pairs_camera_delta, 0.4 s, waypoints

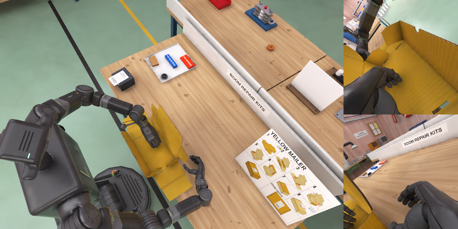R 94 268 1228, -69 -32 65, 65 -67 36, 46, tips 15 16 124, 21 77 125, 4 78 125, -12 78 121, -28 80 109. L -125 155 1320, 15 39 91, -49 -77 41, 77, tips 16 -1 124, 21 -93 125, 4 -93 125, -12 -94 122, -28 -95 107. Base. Camera 2060, 1 -46 -89

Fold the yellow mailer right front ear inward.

R: position x=-60 y=+59 z=-35 rotation rx=-6.9 ry=+10.6 rz=+3.7 grip=+1 thumb thumb_x=+0 thumb_y=+0 thumb_z=+0 index index_x=+0 index_y=+0 index_z=+0 middle middle_x=+0 middle_y=+0 middle_z=+0 little little_x=+0 little_y=+1 little_z=+0 | L: position x=-4 y=+10 z=+16 rotation rx=+0.0 ry=-0.4 rz=+0.2 grip=-15 thumb thumb_x=+2 thumb_y=-8 thumb_z=+1 index index_x=+0 index_y=+0 index_z=+0 middle middle_x=+0 middle_y=+0 middle_z=+0 ring ring_x=+0 ring_y=+0 ring_z=+0 little little_x=+0 little_y=+0 little_z=+0 | base forward=+0 left=+0 turn_left=+0.0
